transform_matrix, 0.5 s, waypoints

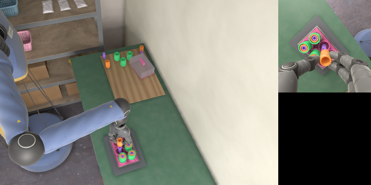R 544 -676 1019, 0 1 -100, -67 74 1, 20, tips 0 -22 176, 15 20 178, -15 20 178. Camera 334 -1280 2363, 26 53 -81, 92 -38 5
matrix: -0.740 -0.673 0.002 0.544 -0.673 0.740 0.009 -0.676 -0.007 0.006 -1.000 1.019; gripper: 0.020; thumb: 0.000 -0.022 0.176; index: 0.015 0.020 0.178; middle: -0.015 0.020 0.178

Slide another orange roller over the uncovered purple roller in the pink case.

matrix: -0.740 -0.672 -0.003 0.540 -0.672 0.740 -0.001 -0.686 0.003 0.001 -1.000 1.011; gripper: 0.006; thumb: 0.000 -0.001 0.168; index: 0.015 0.003 0.172; middle: -0.015 0.004 0.172
